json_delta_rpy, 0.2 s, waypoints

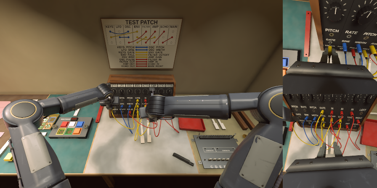R 481 -39 216, 52 9 -85, 17 -99 0, 24. L 627 187 115, 38 0 -93, 0 -100 0, 12. Base. Head 0 42. Camera 56 0 746, 74 0 -67, 0 -100 0

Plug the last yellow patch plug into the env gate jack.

{"right": {"position": {"x": 0.3, "y": 0.0, "z": -0.1}}, "left": {"position": {"x": 1.8, "y": 0.2, "z": -1.8}, "rotation": {"roll": 0.0, "pitch": -0.2, "yaw": -0.1}, "grip": 0.00}, "base": {"forward": 0.1, "left": 0.0, "turn_left": 0.0}, "head": {"pan": -0.1, "tilt": 0.0}}
